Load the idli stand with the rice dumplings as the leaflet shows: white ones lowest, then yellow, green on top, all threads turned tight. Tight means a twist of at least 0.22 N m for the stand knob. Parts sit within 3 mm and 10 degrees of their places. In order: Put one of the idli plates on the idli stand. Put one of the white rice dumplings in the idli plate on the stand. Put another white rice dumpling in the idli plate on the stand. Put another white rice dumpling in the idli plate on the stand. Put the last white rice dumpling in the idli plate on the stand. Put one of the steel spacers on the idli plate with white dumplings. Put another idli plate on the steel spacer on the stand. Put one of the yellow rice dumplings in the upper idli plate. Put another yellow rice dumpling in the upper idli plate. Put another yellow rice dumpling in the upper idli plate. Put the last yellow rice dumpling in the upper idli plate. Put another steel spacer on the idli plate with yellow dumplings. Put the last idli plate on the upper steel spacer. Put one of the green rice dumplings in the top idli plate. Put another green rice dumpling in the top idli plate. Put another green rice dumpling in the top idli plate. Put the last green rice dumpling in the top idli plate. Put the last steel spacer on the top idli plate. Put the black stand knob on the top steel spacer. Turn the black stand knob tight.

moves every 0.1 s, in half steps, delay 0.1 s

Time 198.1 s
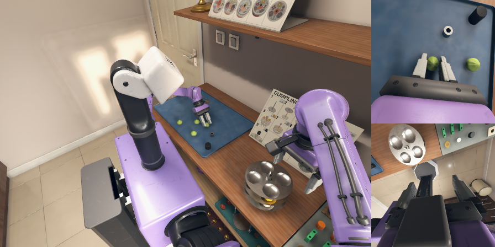C541 R559619325500600500543500409094e541589247 L515711484530581450415499448031e435629469

L505420489
L513398475500498500500
L529396444500492500500
L544406419500486500497
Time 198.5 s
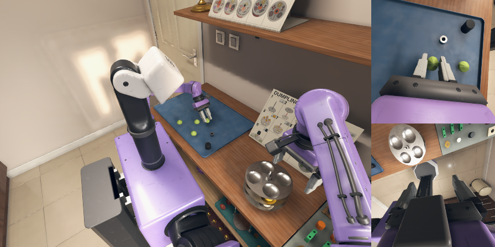C541 R559619326500600500543500409094e541589247 L516698482531581450415500447030e431628469

L555422395500484500496
L561434387500482500508
L563438381498482499508
L563442381498480499500
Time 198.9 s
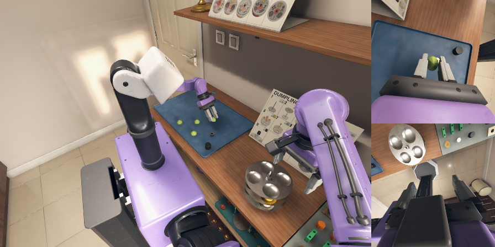C541 R559619325500600500542500409094e541589247 L524686465535582454420499439029e426627468

L564442379498482499500
L565444377498482499500
L565448377498482499500
L566452376498480499500
